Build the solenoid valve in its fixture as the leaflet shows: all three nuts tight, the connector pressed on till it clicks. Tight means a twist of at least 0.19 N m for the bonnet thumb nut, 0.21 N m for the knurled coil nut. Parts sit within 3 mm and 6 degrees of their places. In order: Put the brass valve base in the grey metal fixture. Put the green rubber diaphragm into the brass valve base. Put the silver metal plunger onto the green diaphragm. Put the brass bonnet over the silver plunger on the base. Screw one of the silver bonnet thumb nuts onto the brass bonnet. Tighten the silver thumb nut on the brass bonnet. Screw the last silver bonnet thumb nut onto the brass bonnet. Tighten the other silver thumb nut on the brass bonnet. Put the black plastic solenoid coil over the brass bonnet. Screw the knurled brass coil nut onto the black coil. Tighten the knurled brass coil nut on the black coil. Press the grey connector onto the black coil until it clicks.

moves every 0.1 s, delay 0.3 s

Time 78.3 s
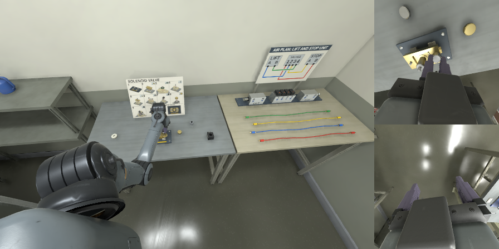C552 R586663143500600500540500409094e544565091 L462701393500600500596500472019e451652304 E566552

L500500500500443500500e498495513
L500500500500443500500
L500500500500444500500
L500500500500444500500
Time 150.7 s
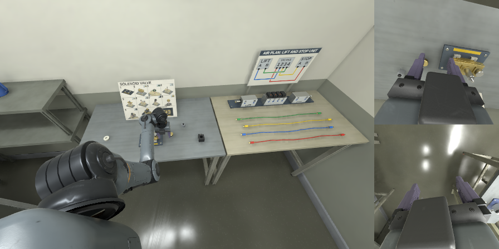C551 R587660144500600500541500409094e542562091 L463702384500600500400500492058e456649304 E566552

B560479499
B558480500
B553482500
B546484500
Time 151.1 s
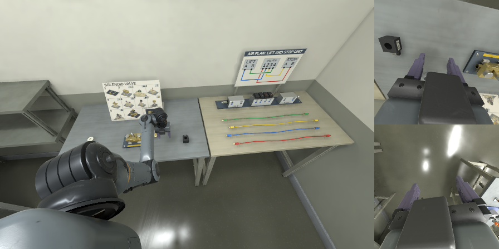C551 R584660143500600500540500408094e539562091 L463702385500600500400500493058e454649304 E566552

B538486500
B529489500
B519493500
B508497500
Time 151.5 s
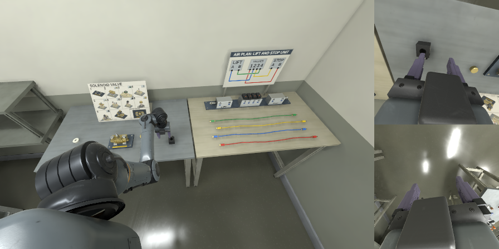C551 R587662145500600500540500409094e543564093 L464704386500600500400500493058e457650305 E566552

hold
hold
hold
hold
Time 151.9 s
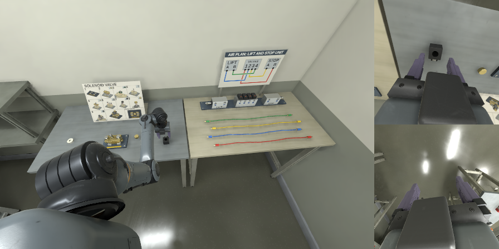C552 R590665145500600500541500409094e549567092 L465707385500600500400500492058e461654304 E566552

hold
hold
L501509502
L501517504
L500516503
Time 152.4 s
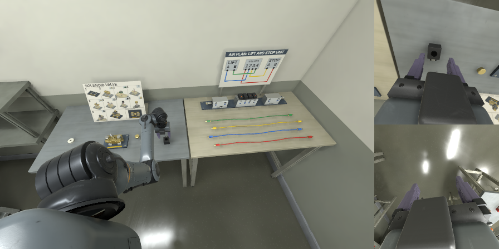C552 R590665145500600500541500409094e549567092 L465707385500600500400500492058e461654304 E566552

L501510502
L501506501
hold
hold
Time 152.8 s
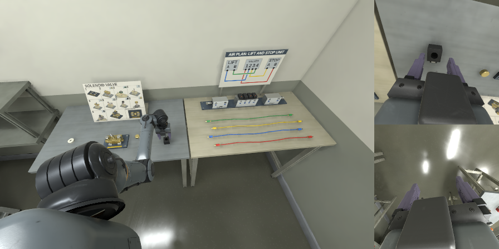C552 R590665145500600500541500409094e549567092 L465712386500600500400500492058e455654306 E566552

hold
hold
L502511502500497500500
L503521503500495500500
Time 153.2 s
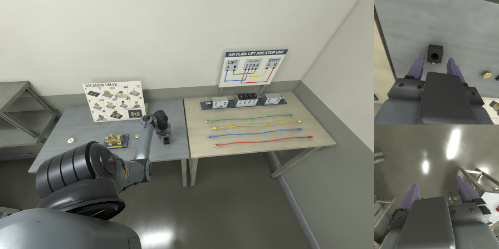C552 R590665145500600500541500409094e549567092 L465714386500600500400500492058e453653306 E566552

L501520501500496500500
L501514500
L501508500
hold
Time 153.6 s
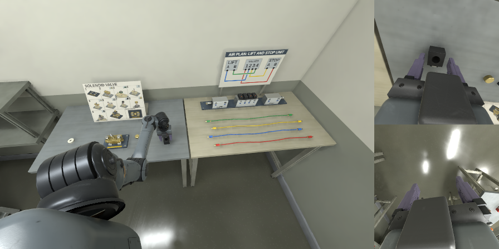C552 R590665145500600500541500409094e549567092 L466720387500600500401500487058e449653307 E566552

hold
L500500500500500500473
hold
hold
hold
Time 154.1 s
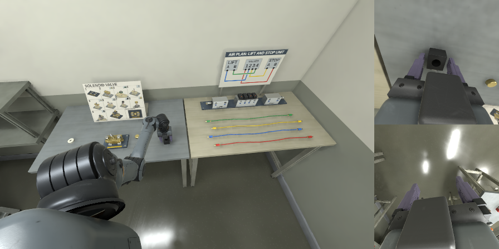C552 R590665145500600500541500409094e549567092 L466722387500600500401500486058e446653308 E566552

hold
hold
hold
hold
L493486500500496500500
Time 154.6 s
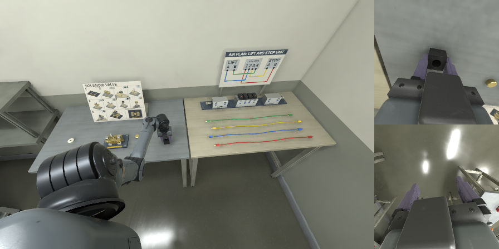C552 R590665145500600500541500409094e549567092 L466723387500600500401500486041e446653308 E566552

L483473500500490500500
L473473500500478500500
L466478500500467500500
L463484499500463500500
L462487499500462501500
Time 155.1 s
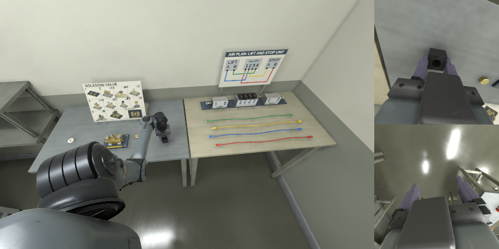C552 R590665145500600500541500409094e549567092 L463717387500600500402500479041e450653306 E566552

L462487500499462501500
L462487500500462500500
L463488500500462500500
L463489499500463501500
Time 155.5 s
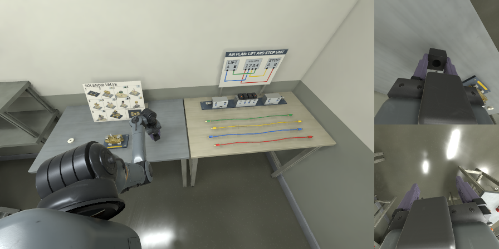C552 R590665145500600500541500409094e549567092 L447709387500600500427501432041e453655303 E566552

L462487500500463501500
L462487501500463500500
L463488501500463500500
L463488500500463501500
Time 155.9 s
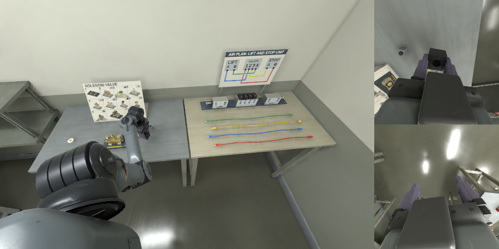C552 R590665145500600500541500409094e549567092 L430704386500600500477500403041e452655303 E566552

L463487500501463501500
L462487500503463501500
L463486501505463501500
L463486501505463501500
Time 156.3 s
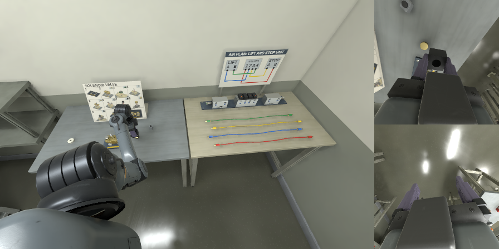C552 R590665145500600500541500409094e549567092 L414699386500600500534500406041e446654305 E566552

L463487501505463501500
L462489501504463501500
L463493500503464499500
L465499499501466497500
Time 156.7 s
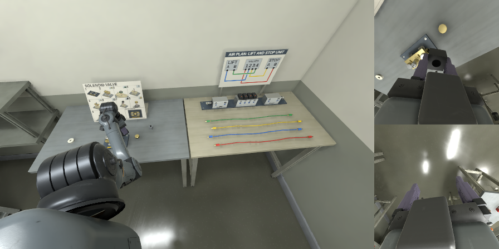C552 R590665145500600500541500409094e549567092 L397693386498600506580505440041e440653305 E566552

L471508499497473497500
L478515499495482497500
L488517499496491497500
L496514499497497497500
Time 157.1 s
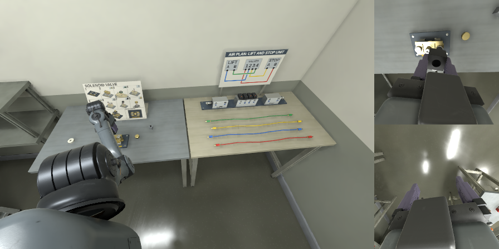C552 R590665145500600500541500409094e549567092 L381690386496600508600505492041e432650307 E566552

L499508499498500499500
hold
hold
hold
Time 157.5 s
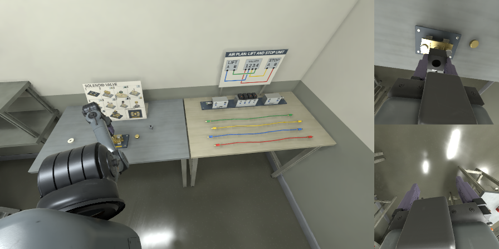C552 R590665145500600500541500409094e549567092 L374697386500600501600500510041e427647311 E566552

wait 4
L500500501
L500501501
L500503502499500499500
L500504501
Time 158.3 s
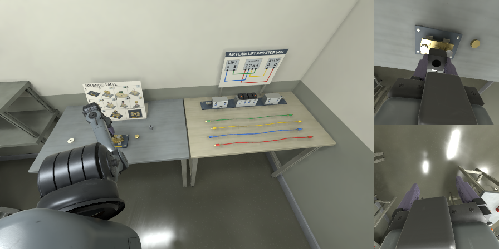C552 R590665145500600500541500409094e549567092 L374698386500600500600500509041e426647311 E566552

L499504501
L500505500
L500505500
L500504500
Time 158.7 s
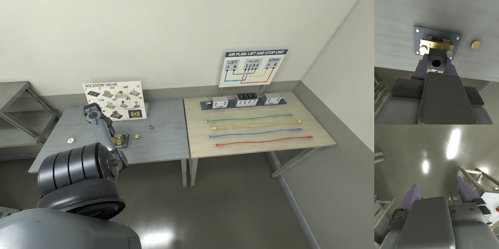C552 R590665145500600500541500409094e549567092 L374699386501600499600499509041e426646312 E566552

L500505500
L500505500
L500505500
L500504500
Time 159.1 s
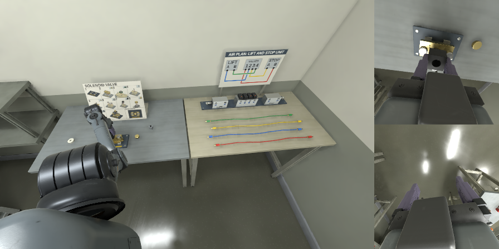C552 R590665145500600500541500409094e549567092 L374702386501600499600499509041e426646312 E566552

L500504501
L500505501
L500505500
L500504500
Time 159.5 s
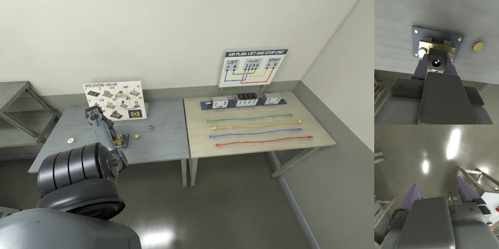C552 R590665145500600500541500409094e549567092 L374704386501600499600499509041e426646312 E566552

L500504500
L500505500
hold
L500501500
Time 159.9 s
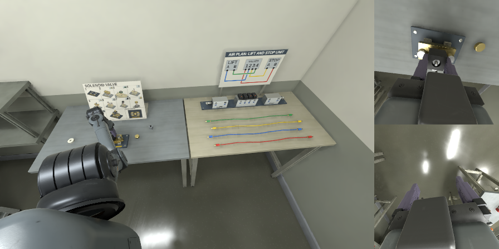C552 R590665145500600500541500409094e549567092 L374707386501600499600499509041e426646312 E566552

hold
hold
L500500500500499500510
hold
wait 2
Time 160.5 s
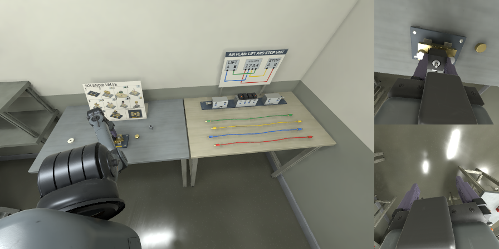C552 R590665145500600500541500409094e549567092 L374708386501600500600499509041e426646312 E566552

hold
hold
hold
hold
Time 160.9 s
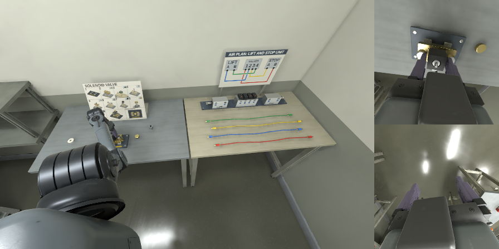C552 R590665145500600500541500409094e549567092 L374708386501600500599499510051e426646312 E566552

L502484501
L506470502500497501496
L517473506500485501500
L528485508500473500500
L534499509500467500500
L535509510500466500500
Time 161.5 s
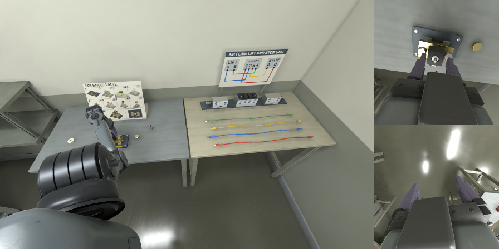C552 R590665145500600500541500409094e549567092 L375701386500600500599500512051e427647312 E566552

L534516510500466500500
L534519510500466499500
L534521510501467499500
L532521510501468500500
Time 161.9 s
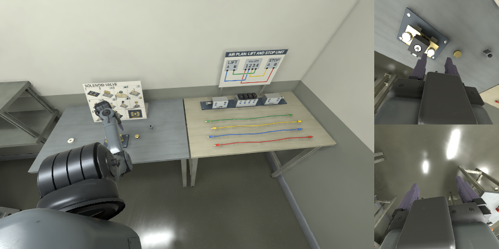C552 R590665145500600500541500409094e549567092 L389699390499600500583501556047e432649311 E566552

L527522507500473500500
L520522506500480500500
L512520504500489500500
L506514502
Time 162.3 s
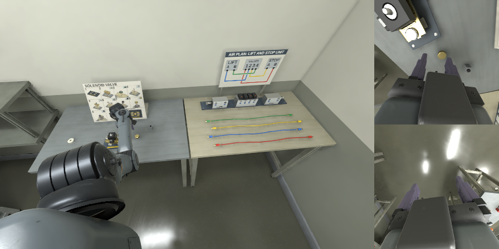C552 R590665145500600500541500409094e549567092 L402707394500600500550500587047e439649314 E566552

L502507500500500500500
L500502500
hold
hold
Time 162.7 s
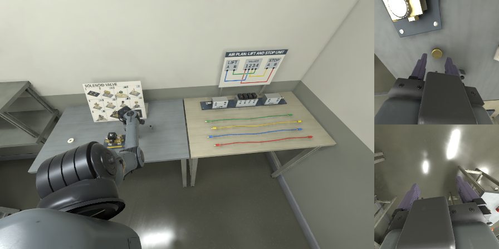C552 R590665145500600500541500409094e549567092 L410717397500600500526500597047e443648317 E566552

L500500500
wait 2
L500511500
L500522501
L500521501
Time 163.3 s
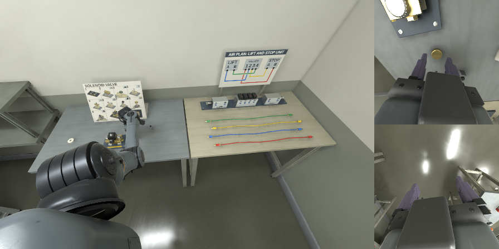C552 R590665145500600500541500409094e549567092 L410717397500600500526500596047e444648317 E566552

L499514501
L500507500
hold
hold
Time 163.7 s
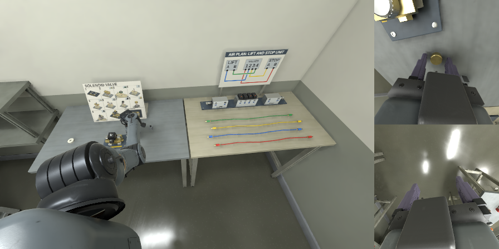C552 R590665145500600500541500409094e549567092 L410725397500600500527500596047e445647319 E566552

L500500500500500500473
hold
hold
hold
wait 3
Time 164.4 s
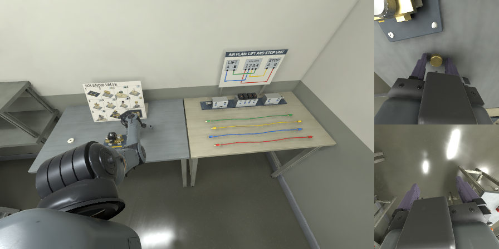C552 R590665145500600500541500409094e549567092 L410726397500600500526500596047e445646320 E566552

hold
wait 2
L495486498
L488472496
L477465494
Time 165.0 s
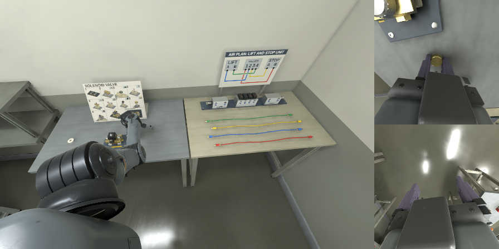C552 R590665145500600500541500409094e549567092 L410726397500600500526500596029e445646320 E566552

L468462491
L462462489
L460466488
L460469488
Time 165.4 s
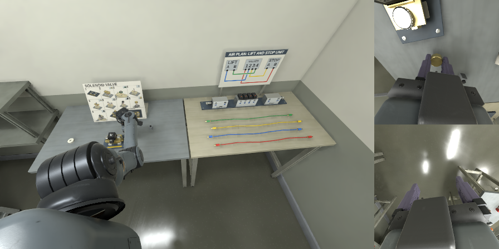C552 R590665145500600500541500409094e549567092 L405716395500600500527500596029e441648316 E566552

L461472489
L465482489
L471492491
L482503494
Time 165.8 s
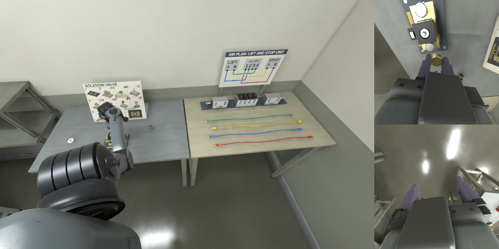C552 R590665145500600500541500409094e549567092 L388700390500600500527500596029e431647313 E566552

L492509498
L498508499
hold
hold
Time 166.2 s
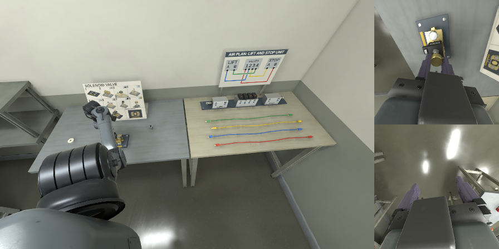C552 R590665145500600500541500409094e549567092 L375696386500600500527500596029e425645314 E566552

hold
hold
hold
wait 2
L499502501
